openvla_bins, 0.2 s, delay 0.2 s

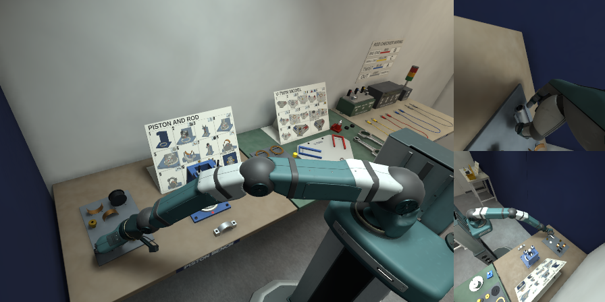R -397 315 881, -41 32 85, -81 29 -50, 23, tips 15 21 124, 15 73 125, 6 43 74. Base. Camera 856, 10 -79 -61

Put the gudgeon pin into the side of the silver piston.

128 129 129 128 128 128 61 128 128 128 128 128 128 128 128 128 128 128 128
